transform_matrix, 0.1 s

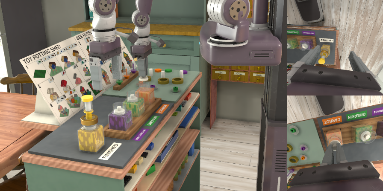R 386 -76 1026, 0 0 -100, 21 98 0, 14. L 414 394 1154, 1 0 -100, 34 94 0, 94. Base. Camera 120 1490 1534, 16 -92 -36, -99 -15 -4
right matrix: -0.977 0.211 -0.004 0.386 0.211 0.978 0.003 -0.076 0.005 0.002 -1.000 1.026; gripper: 0.014
left matrix: -0.941 0.339 0.008 0.414 0.339 0.941 -0.001 0.394 -0.008 0.002 -1.000 1.154; gripper: 0.094
base: 0.000 0.000 0.000

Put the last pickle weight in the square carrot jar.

right matrix: -0.978 0.211 -0.003 0.386 0.211 0.978 0.003 -0.077 0.003 0.003 -1.000 1.021; gripper: 0.009
